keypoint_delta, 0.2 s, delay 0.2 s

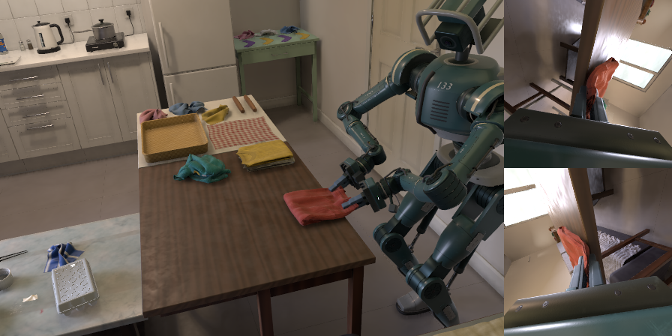R 223 860 1367, -82 43 -38, 42 90 10, 6. L 249 858 1249, -91 42 -4, -42 -90 -9, 8. Base. Camera 1656, -4 48 88, 100 9 0

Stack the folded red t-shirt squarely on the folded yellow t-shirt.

R497470499507518503503506502 L496471498507515502505505502 B500500500
